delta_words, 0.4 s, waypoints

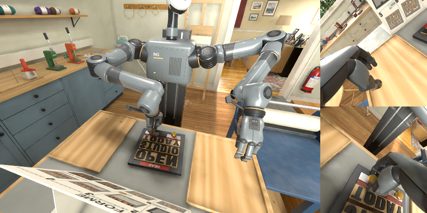R -30 491 536, -4 99 -14, 29 14 95, 20, tips 17 29 123, 25 66 124, 6 64 124, -13 40 64. L 305 425 358, 0 100 0, 31 0 95, 39, tips 16 -18 124, 26 -74 125, 6 -75 125, -13 -40 66. Base. Camera 538, 1 55 84, 100 -2 0

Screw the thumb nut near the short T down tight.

R right 2 cw 50 close 15t501513497i500494499m500493498r500500497 L right 0 close 1t500500500i500500500m500501500r500500500 B500500500
